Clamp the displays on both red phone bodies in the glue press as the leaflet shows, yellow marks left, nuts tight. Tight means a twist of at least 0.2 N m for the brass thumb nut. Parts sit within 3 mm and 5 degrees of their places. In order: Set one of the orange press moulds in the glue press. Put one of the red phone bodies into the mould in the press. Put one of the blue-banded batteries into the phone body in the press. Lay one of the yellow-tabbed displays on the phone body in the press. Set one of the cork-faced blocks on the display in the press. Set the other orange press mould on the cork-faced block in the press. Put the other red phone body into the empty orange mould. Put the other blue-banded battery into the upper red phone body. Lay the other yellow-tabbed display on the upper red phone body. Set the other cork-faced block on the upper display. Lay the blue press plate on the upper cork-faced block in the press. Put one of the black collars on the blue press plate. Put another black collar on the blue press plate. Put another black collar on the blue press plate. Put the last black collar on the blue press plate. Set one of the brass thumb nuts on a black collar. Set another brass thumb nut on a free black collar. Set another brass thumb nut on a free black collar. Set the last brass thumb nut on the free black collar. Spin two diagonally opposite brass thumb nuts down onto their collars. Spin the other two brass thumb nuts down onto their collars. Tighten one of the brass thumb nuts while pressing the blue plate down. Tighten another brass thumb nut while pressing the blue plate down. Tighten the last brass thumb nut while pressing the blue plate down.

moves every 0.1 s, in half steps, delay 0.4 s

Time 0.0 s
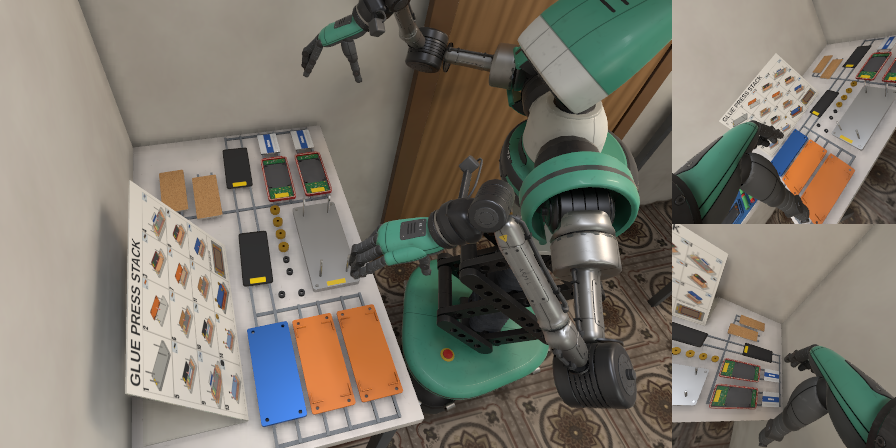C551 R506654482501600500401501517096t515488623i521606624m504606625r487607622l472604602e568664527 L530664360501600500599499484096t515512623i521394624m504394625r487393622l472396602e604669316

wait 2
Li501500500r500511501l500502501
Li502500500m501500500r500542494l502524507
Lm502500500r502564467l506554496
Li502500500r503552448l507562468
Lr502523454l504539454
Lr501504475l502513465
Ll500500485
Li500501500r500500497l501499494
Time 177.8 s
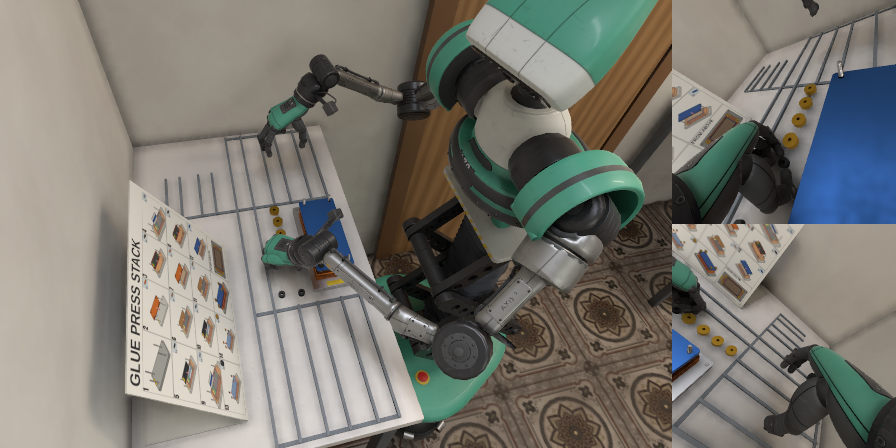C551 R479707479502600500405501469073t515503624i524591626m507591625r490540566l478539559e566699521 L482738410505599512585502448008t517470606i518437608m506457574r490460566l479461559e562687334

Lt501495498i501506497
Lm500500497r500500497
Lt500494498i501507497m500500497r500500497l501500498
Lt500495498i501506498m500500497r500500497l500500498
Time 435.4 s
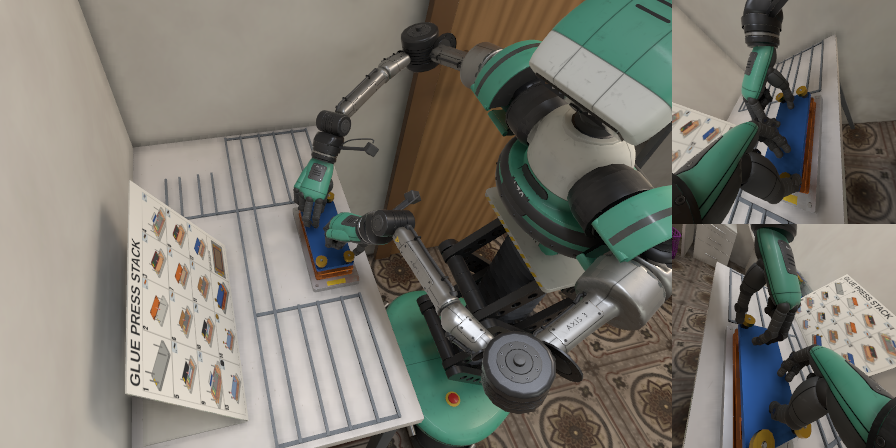C551 R499718432497599490463490408037t515521624i524573625m506573625r490540566l479539560e563658521 L517716407500600501575501434035t521477624i524427625m506427626r490460566l479461559e569659313

Rt501500500 L473500501
L477500512t499497500
L480500518t501496500
L487500522t503495500
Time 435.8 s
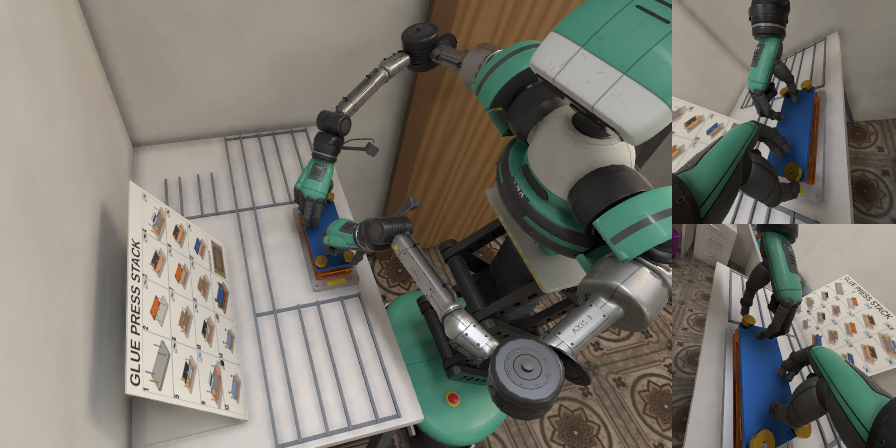C551 R499718432497599490463490408037t515521625i524573625m506573625r490540566l479539560e563658521 L515716403500600501575500434041t515483625i524427625m506427626r490460566l479461559e570658310

L497500524t505494499
L507500526t507493499
Rt500502500 L516500524t510493500
L525502519t513496500
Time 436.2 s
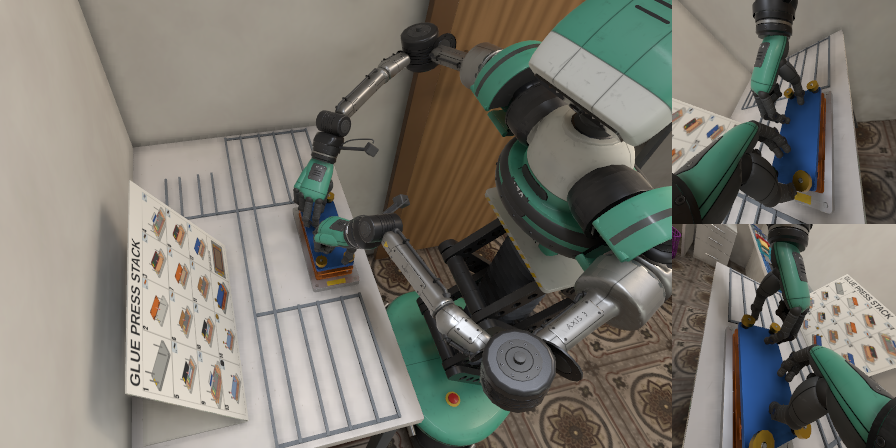C551 R499718432497599490462490408038t515520624i524573625m506573625r490540566l479539560e563658521 L510716405500600500575500433042t509484625i524427625m506427626r490460566l479461559e568658313

L531502510t516499501
L534502503
R504516501 L532502494t518510503
Rt499502500 L524502484t516517504
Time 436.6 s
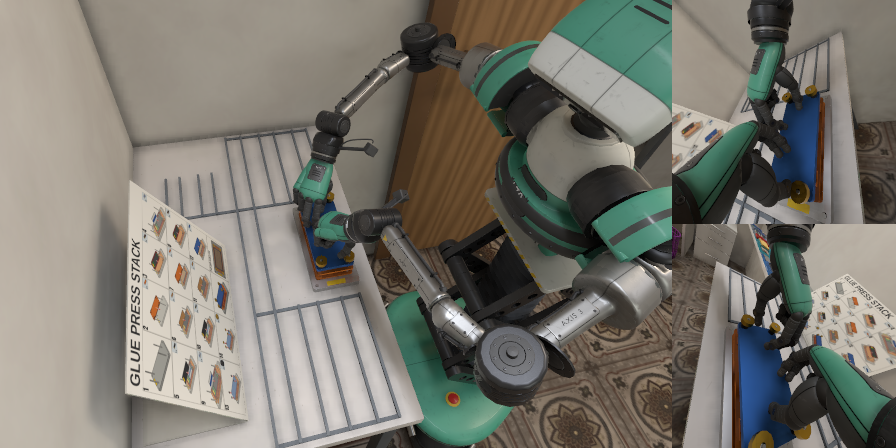C551 R499718432497599490462490408038t516520624i524573625m506573625r490540566l479539560e562658521 L511716408499600500574501433034t504476622i524427625m506427626r490460566l479461559e567658316

Rt499501501 L509506473t509518504
L493504474t498508502e509490485
R500518498 L483502480t492501500
L478502487t490498499
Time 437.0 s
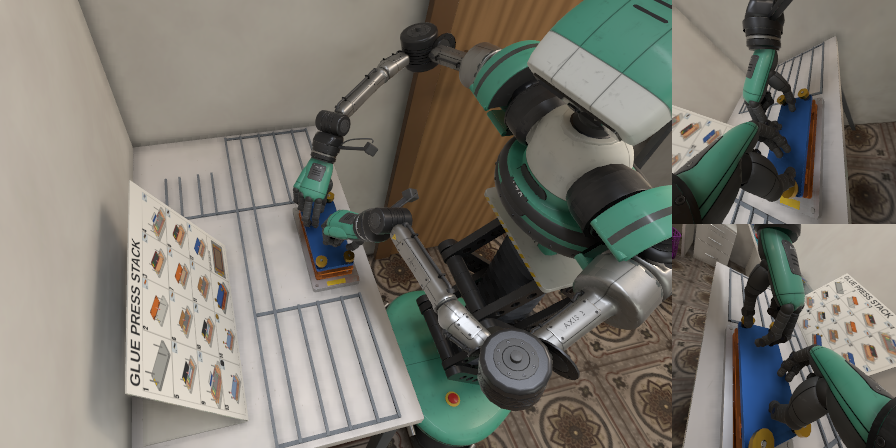C551 R499718433497599490462490408036t516522624i524573625m506573625r490540566l479539560e563658521 L516715408500600501574501433027t520469622i524427625m506427626r490460566l479461559e568659314

L476502497
L475500505t495495499
L475500513t496493499
L480500520t498490499
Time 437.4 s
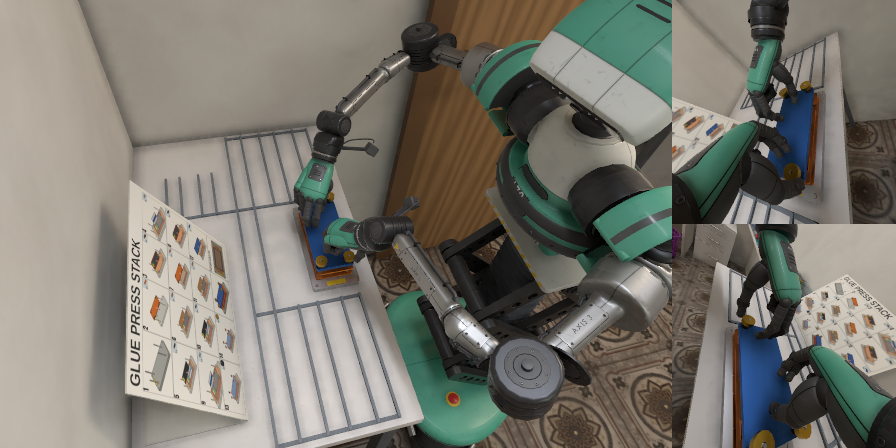C551 R499718432497599490463489408038t515521625i524573625m506573625r490540566l479539560e563658521 L515716403500600501575501433041t522483625i524427625m506427626r490460566l479461559e570658311

L491500527t502490500
L503500527t505492500
Rt500501500 L511500525t507495500
L519502518t509498501
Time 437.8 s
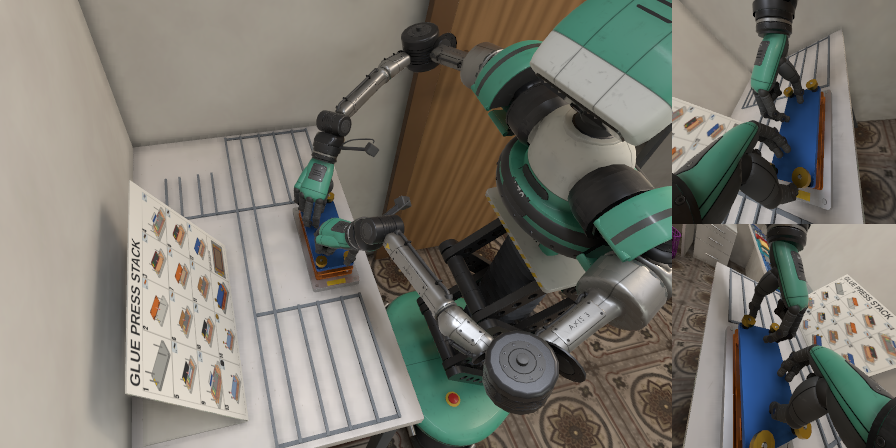C551 R499718432497599490463490408038t515521625i524573625m506573625r490540566l479539560e563658521 L511716404500600500575500434043t510485624i524427625m506427626r490460566l479461559e569658313

R502518500 L526502515t513499501
L531502510t516500501
Rt500503499 L534502503t518503502
R504516501t499503499 L531500496t520506503
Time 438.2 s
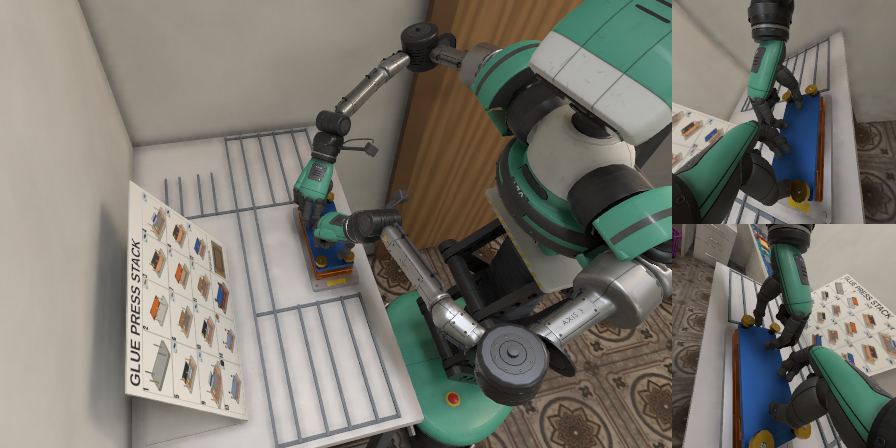C551 R499718432497599490462490408038t515520625i524573625m506573625r490540566l479539560e563658521 L511716408500600500575500433034t504476623i524427625m506427626r490460566l479461559e567658316

L528500493t523512504
Rt498503500 L527500487t525518504
Rt497503500 L530502482t526523505
Rt497503501 L534506482501482496500t526529505
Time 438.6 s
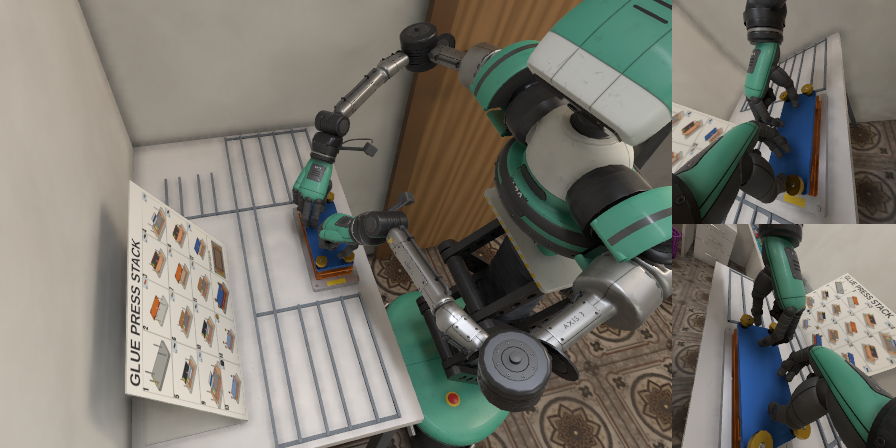C551 R499718432497600490462490408038t517520624i524573625m506573625r490540566l479539560e562658521 L513716406499600500574501433023t501465620i524427625m506427626r490460566l479461559e568658314

L532510492499450496500t524534505e504514501
Rt497503501 L524514503501424496500t525531503e489526524
L499504504500412500500t500506501e479530543
R498518500 L495502503500410500500t489492501
